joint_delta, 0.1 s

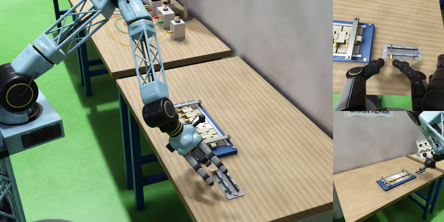R joints 0 53 -59 125 113 58 -34, 568 -421 84, 56 -14 -82, -18 -98 4, 20, tips 0 -23 176, 30 124 157, 0 21 178, -30 124 157. Torso joints 542. Base. Camera -204 -1475 1138, 43 72 -55, 85 -52 -2

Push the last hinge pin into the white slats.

R519514510491511508489500t500500500i500500501m500499500r500499501 B500500500
